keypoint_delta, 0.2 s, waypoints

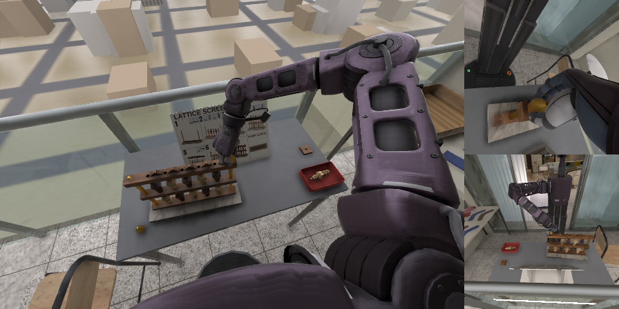R -6 442 301, 5 100 7, -48 8 -87, 20, tips 13 22 104, 20 54 105, 5 56 105, -8 33 49, -18 33 44. Base. Head -15 54. Camera 722, 0 81 58, 100 0 0

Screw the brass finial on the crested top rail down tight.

R496500504509502472503499514t500506499i499498500m501495499r500501499l500501500 B500500500
